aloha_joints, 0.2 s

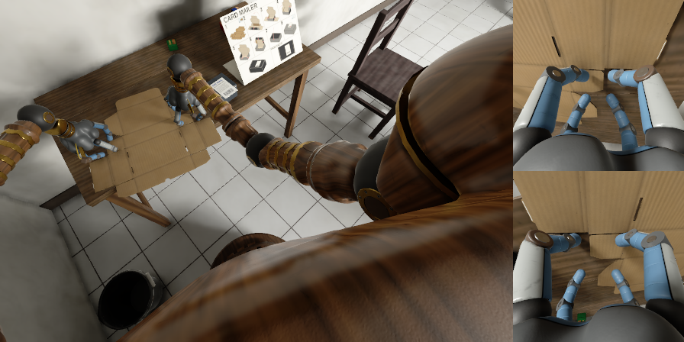R joints -5 36 -12 69 12 -90 -27, 829 -55 832, 20 14 -97, 69 68 24, 91, tips 0 -56 179, 55 0 179, 0 55 179, -55 0 179. L joints 46 67 -95 70 72 -63 -21, 828 319 827, 19 -15 -97, -66 72 -24, 55, tips 0 38 179, 37 0 179, 0 -37 179, -37 0 179. Torso joints 411. Base. Camera 91 -26 1632, 36 -20 -91, -47 -88 0
[0.803, 1.166, -1.662, 1.216, 1.263, -1.106, -0.371, 0.28, 0.000, 0.038, 0.179, 0.037, 0.000, 0.179, 0.000, -0.037, 0.179, -0.037, 0.000, 0.179, -0.083, 0.626, -0.214, 1.202, 0.205, -1.578, -0.472, 0.47, 0.000, -0.056, 0.179, 0.055, 0.000, 0.179, 0.000, 0.055, 0.179, -0.055, 0.000, 0.179, 0.411, 0.000, 0.000, 0.000]

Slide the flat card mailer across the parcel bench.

[0.808, 1.161, -1.662, 1.219, 1.261, -1.098, -0.373, 0.29, 0.000, 0.039, 0.180, 0.037, 0.000, 0.179, 0.000, -0.037, 0.179, -0.037, 0.000, 0.179, -0.081, 0.617, -0.213, 1.211, 0.208, -1.566, -0.476, 0.46, 0.000, -0.055, 0.179, 0.054, 0.000, 0.179, 0.000, 0.054, 0.179, -0.054, 0.000, 0.179, 0.410, 0.000, 0.000, 0.000]
